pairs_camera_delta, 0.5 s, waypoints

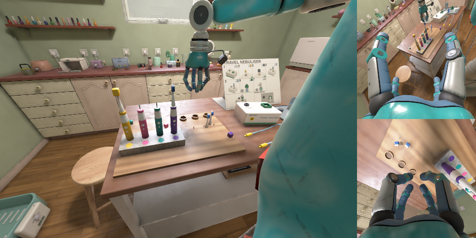R 68 -122 469, 0 85 53, -99 8 -13, 24, tips 0 -19 123, 18 0 123, 0 19 123, -19 0 123. L -356 -55 -45, 49 -9 87, 86 -15 -50, 126, tips 0 73 123, 73 0 123, 0 -73 123, -73 0 123. Base. Head -49 33. Camera 349, 0 -84 -55

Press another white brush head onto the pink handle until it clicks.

R: position x=+85 y=+66 z=+55 rotation rx=+0.2 ry=+2.3 rz=+0.9 grip=+1 thumb thumb_x=+0 thumb_y=+0 thumb_z=+0 index index_x=+0 index_y=+0 index_z=+0 middle middle_x=+0 middle_y=-1 middle_z=+0 ring ring_x=+1 ring_y=+0 ring_z=+0 | L: position x=+0 y=+0 z=+0 rotation rx=+0.0 ry=+0.0 rz=+0.0 | base forward=+0 left=+0 turn_left=+0.0 | head pan=+0.2 tilt=-0.1
